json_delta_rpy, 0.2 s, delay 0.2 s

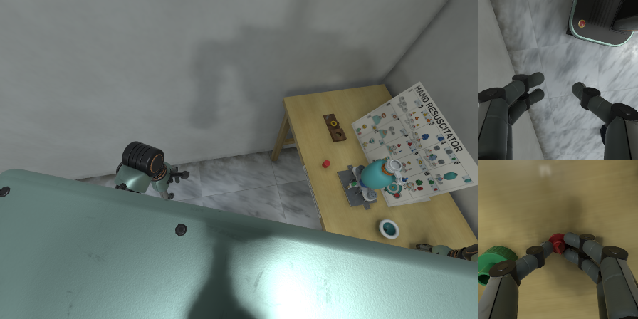R 229 -654 737, -1 0 -100, 97 24 -1, 12, tips 0 -15 146, 12 15 147, -12 15 147. L 271 276 918, 0 0 -100, -99 -17 0, 34, tips 0 26 145, 12 -25 147, -12 -25 146. Base. Camera 110 11 1605, 41 8 -91, 20 -98 0

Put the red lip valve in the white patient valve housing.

{"right": {"position": {"x": 1.0, "y": -2.1, "z": 8.0}, "grip": 0.00}}
